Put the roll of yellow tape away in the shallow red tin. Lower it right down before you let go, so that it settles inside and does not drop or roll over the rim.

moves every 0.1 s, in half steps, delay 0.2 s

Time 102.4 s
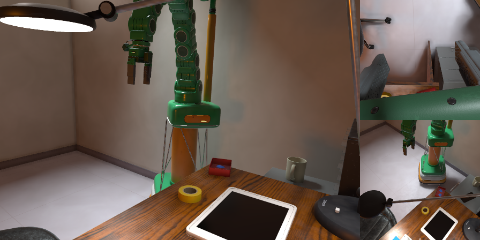C511 R458516504495600499544504590094e483411558

hold
R502504494502500504500
R507506482504498508500
R513512469509494515500
R516516451512492523500
R522520432512486530500
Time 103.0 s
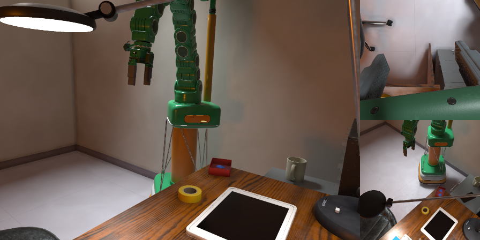C511 R459517502490600501543503590094e486412556

R530526419513478534500
R534532414514470537500
R533530409509464536500
R532532407505456535500
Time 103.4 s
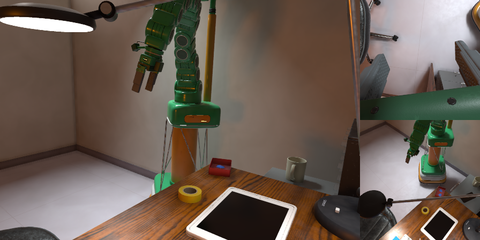C511 R465522486467594508530502595094e502422540

R533530406502450533500
R532532410500448528500
R532528413495444525500
R530528419495442522500
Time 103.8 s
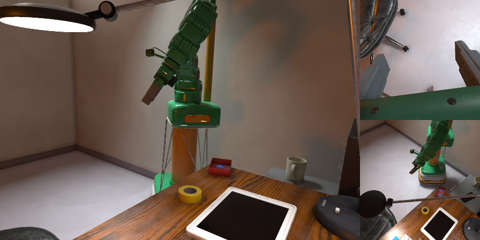C511 R473529466444583497496501600094e520438528

R531528422492442519500
R531526424490442515500
R530526429491440514500
R528528435491440511500
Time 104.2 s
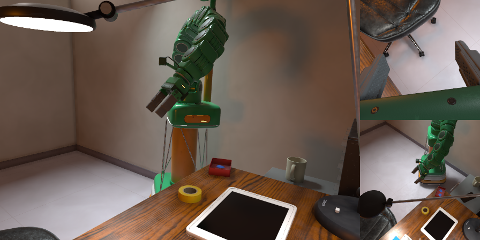C511 R481536448439573469455501589094e529449527

R529528439491440508500
R530526442491438505500
R528528443491438505500
R529528449492438504500
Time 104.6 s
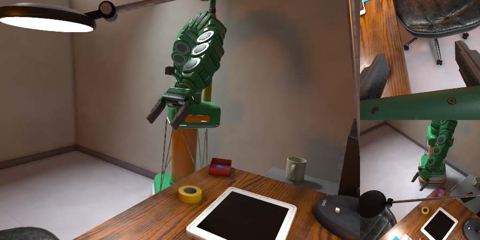C511 R488542434453566441421500562094e531457528

R528528453493438502500
R528530456493438499500
R530530457493438499500
R529528462494438498500e398520463
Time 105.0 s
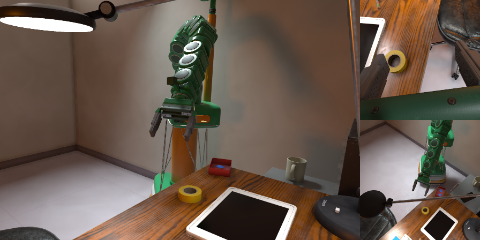C511 R495549423483562423402499521094e522463527

R528528469496440499500
R525534476497442497500
R522530479497442497500
R517534486497444497500
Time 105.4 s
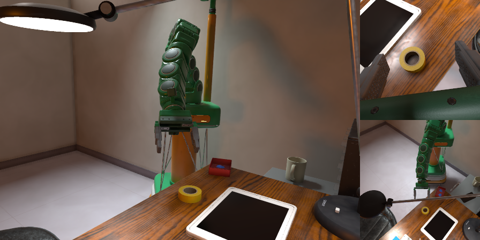C511 R503555415518559421403499477094e502469519

R513528487497450497500
R509528495500460497500
R501520498498472499500
R497510500498482499500
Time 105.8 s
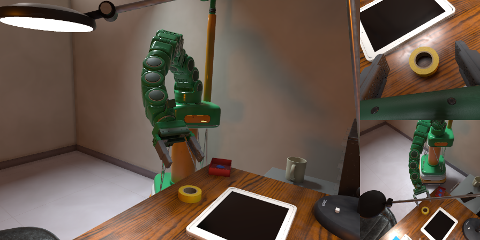C511 R507562412546558433418500443094e482480511

R496504502
hold
R497500500498498499500
hold
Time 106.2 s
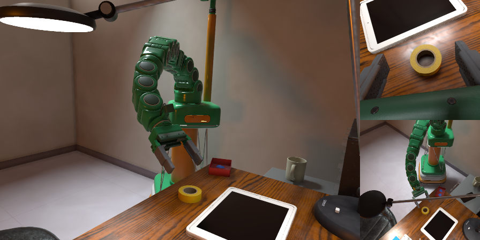C511 R508565412554558438425500434094e475486509

R500500500500500500500
R503502497500500500482
R504510493500500500500
R507524485
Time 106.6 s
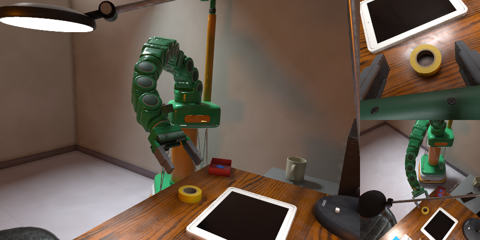C511 R508565412554557439425500433093e474487509

R515540476
R519548474
R518550478
R514542483
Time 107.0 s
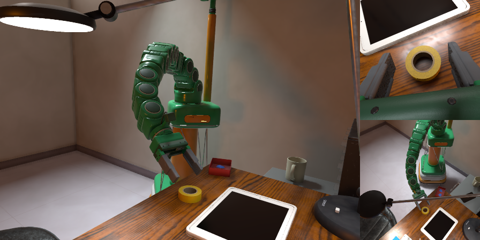C511 R510571408554557439425500433076e474493506

R507528488
R505520497
R503510500
hold
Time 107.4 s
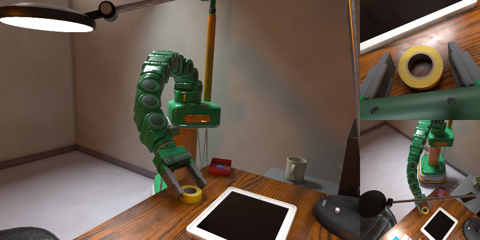C511 R512579405555557439425500433076e475503503

R500500500500500500479
hold
hold
hold
